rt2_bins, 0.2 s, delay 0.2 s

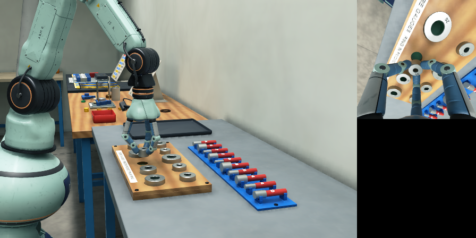R 268 -215 54, 0 0 -100, 100 1 0, 24, tips 0 -21 145, 15 9 144, -18 10 145. Base. Camera 53 -1337 380, 27 94 -20, 96 -27 0

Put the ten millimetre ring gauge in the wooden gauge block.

0 128 130 120 128 128 128 239 128 128 128 128 128 128 128 128 128 128 128 128
